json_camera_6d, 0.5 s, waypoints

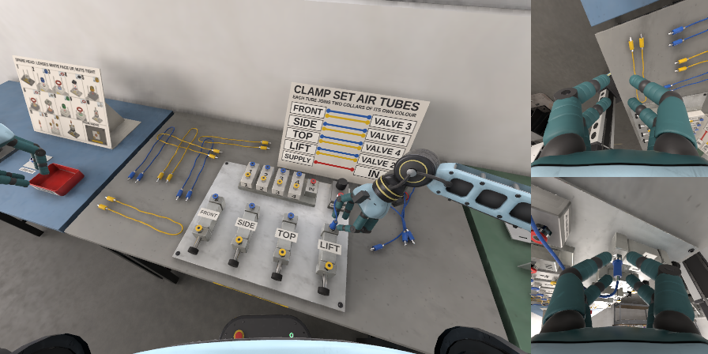R 212 119 557, -40 63 67, 15 77 -62, 18, tips 19 -17 131, 19 17 131, -19 17 131, -19 -18 131. L -552 -9 483, 12 67 73, 55 -66 51, 25, tips 19 20 131, 19 -20 131, -19 -20 131, -19 20 131. Base. Head -1 52. Camera 610, 0 -62 -79
{"right": {"position": [0.212, 0.119, 0.557], "rotation": [0.905, 0.143, 0.400, 0.155, 0.766, -0.624], "gripper": 0.018, "thumb": [0.019, -0.017, 0.131], "index": [0.019, 0.017, 0.131], "middle": [-0.019, 0.017, 0.131], "ring": [-0.019, -0.018, 0.131]}, "left": {"position": [-0.552, -0.009, 0.483], "rotation": [-0.825, -0.344, 0.448, 0.553, -0.658, 0.512], "gripper": 0.025, "thumb": [0.019, 0.020, 0.131], "index": [0.019, -0.020, 0.131], "middle": [-0.019, -0.020, 0.131], "ring": [-0.019, 0.020, 0.131]}, "base": [0.000, 0.000, 0.000], "head": [-0.015, 0.905]}

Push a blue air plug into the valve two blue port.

{"right": {"position": [0.232, 0.087, 0.514], "rotation": [0.939, 0.195, 0.285, 0.030, 0.777, -0.629], "gripper": 0.024, "thumb": [0.019, -0.021, 0.131], "index": [0.019, 0.021, 0.131], "middle": [-0.019, 0.021, 0.131], "ring": [-0.019, -0.020, 0.131]}, "left": {"position": [-0.552, -0.009, 0.484], "rotation": [-0.818, -0.354, 0.454, 0.564, -0.649, 0.511], "gripper": 0.025, "thumb": [0.019, 0.020, 0.131], "index": [0.019, -0.020, 0.132], "middle": [-0.019, -0.020, 0.132], "ring": [-0.019, 0.021, 0.132]}, "base": [0.001, 0.000, 0.000], "head": [-0.015, 0.905]}
